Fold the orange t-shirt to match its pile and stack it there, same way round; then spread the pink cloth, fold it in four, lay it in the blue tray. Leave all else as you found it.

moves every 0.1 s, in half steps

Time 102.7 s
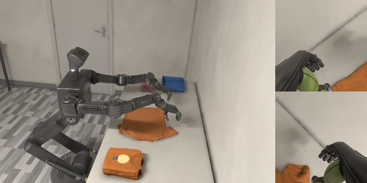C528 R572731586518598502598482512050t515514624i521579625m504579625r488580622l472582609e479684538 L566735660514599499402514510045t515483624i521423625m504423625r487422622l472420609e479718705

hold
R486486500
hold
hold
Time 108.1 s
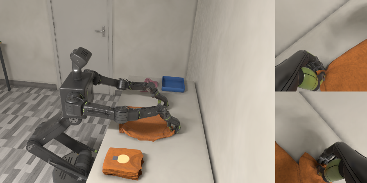C528 R576759590503600501598497519002t516543621i521558624m504561624r488558622l473559609e485700547 L564759662503600499400503502000t517453619i521439624m504440623r487439622l472437609e478728706

R494506496t500503499i500495499m500496500 L494506500t502485493i499514496m500504499
R492506496t501505498i500494498m500496499 L492506500m500504499r500502500l500502500
R492506498t502513494i500490496m500495498r500498500l500499500 L492508500t502481490i500517494m500506498r500502500
R492506498t502515494i499489496m500495498 L492508500i500518494r500502500l500502500
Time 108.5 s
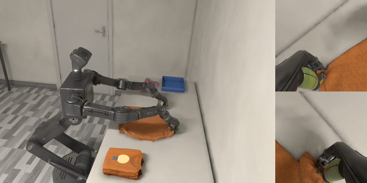C528 R575759590502600501598497519000t516544621i521557624m504557624r488556622l473557609e485699546 L564758662503600500400503502000t517453620i521439625m504442623r487442622l472440609e477728706

R492506498t503521490i499485494m500494498l500499500 L492508500t502480489i499519493m500506498
R492506498t503523488i499483493l500499500 L492508500t502480489m500506498r500502500
Rt503523488i499481493m501494498r500498499l500498500 L492508500t502479489i498519493l501502500
R492506498t503523487 L492508502m501506498
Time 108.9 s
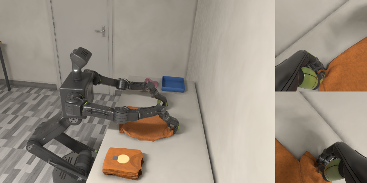C528 R575759589503600501598497519000t516546620i522557625m504555623r488554622l472556609e485699545 L563758661503600500400503502000t516452620i521440625m504443623r487444622l472442609e477728707

Rt503523487i497481492m501493497r500498500l500498500 L492508502t503479488i499520492m501507497r500501500
Rt503524487i497480492r500498500l500498500 Li498521492r500501500l500501500
R496506498m500493497 Lt503478488
L496508500r500501500
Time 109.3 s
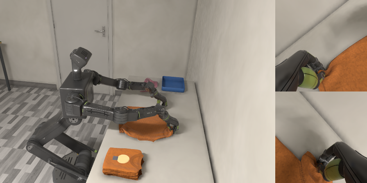C528 R574759590503600501598497519000t515546621i520557626m504555624r488551622l472554609e485699545 L562758661503600500400503502000t516451620i519440625m504443624r488446622l473444609e477729707

Rt504525486i499479491m500492497r500499500l500499500 Lm500507497l500501500
Lt504478487i501521491r500501500
Rt504526486r500499500l500499500 Lm501508497
Li502522491
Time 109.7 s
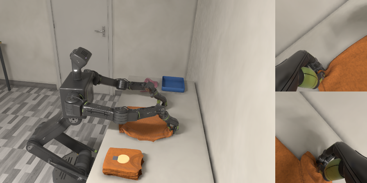C528 R574759589503600501598497519000t516546621i522556626m504554624r488551622l472553609e484699545 L562758661503600500400503502000t515451620i518440625m503444624r488447622l473445609e477729707

Rr500499500l500499500
R496500500m501492496 L496504498500500500500t503477487
R494486500500502498500 L494496498t501477487i495520492r500501500l500501500
R490472500500504496500t504526485i497479490m501491496 L494490498500500496500
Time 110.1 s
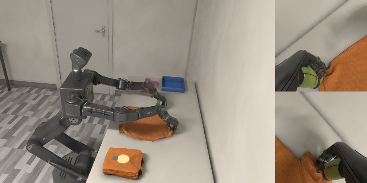C528 R574758589502600500598498518000t516547621i522556626m504554624r488550622l472552609e484698544 L562758662503600500400503502000t519451620i527441625m505446623r488447622l473445609e477729708

R486462500500504494500 L492482500500500494500
R482460500500504492500 L488478500500500494500i495521491m500506497r500501500l500501500
R482460500500506492500 L488478500500500494500t502477486
R478462501500506494500i496479491 L488478500500500492500
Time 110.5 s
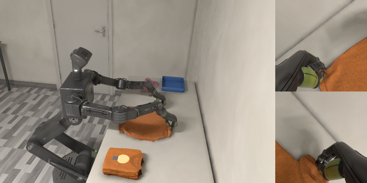C528 R571751589508600500599492515000t516547621i524556626m504554625r488550622l472552609e482694539 L561755662507600500400507502000t518451620i524441626m504446623r488448622l472446609e475729710

R472462499500504494500 L486478500500500492500
R466464499500504494500r500499500 L482478500500500494500
R462464499502506492500l500499500e485474472 L480480500500500494500
R456468499502506492500t504527485i498478490 L478482501500500492500
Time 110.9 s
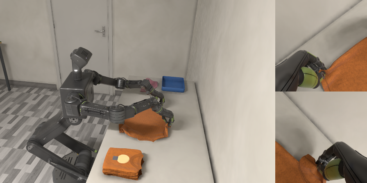C528 R565742589514599500599486510000t515546621i521556626m504554624r488549622l472551609e479688532 L557750662513599500401513502000t517451620i524441626m504446623r488448622l472447609e473729713

R454472501500504494500 L476482501500500492500
R452476501500504494500 L476484501500500494500
R450476499500506494500t504527485 L474484501500500494500
R446480499500506494500 L472488503500500492500
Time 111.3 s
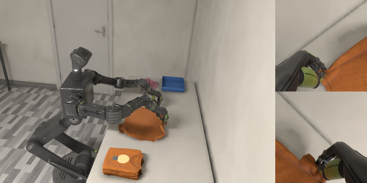C528 R556738589518598500598482507000t516547622i522556626m504554625r488549622l472551609e475685526 L553747662518598500402518502000t517451620i524441626m504446623r488448622l472447609e471730716

R444486501500504494500e483488478 L472492501500500492500
R444494499500504492500e483492478 L472494503500500492500
R444500499500506492500e485500478 L472498503500500494500
R446504499502506494500e490506484 L472498503500500494500
